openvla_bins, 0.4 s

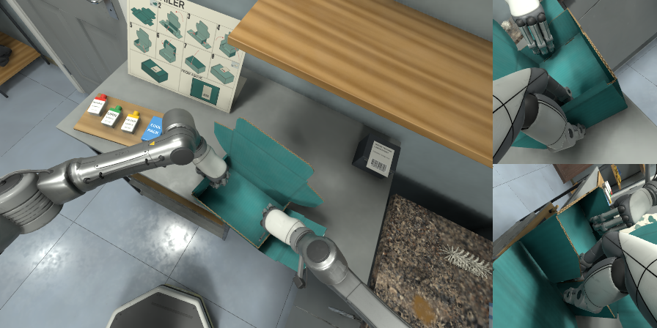R 87 170 712, 11 4 99, -86 -51 11, 2, tips 17 41 135, 25 59 136, 6 57 135, -11 56 130. L -116 48 744, -18 31 94, -84 -54 2, 4, tips 17 -42 133, 25 -61 133, 7 -63 133, -11 -65 130. Base. Camera 738, 12 -39 -91

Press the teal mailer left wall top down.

127 115 81 128 127 131 46 126 119 128 128 136 128 128 137 128 128 137 129 128 128 128 128 128 128 0 128 128 128 128 128 128 128 128 128 128 128 128 128 128 128
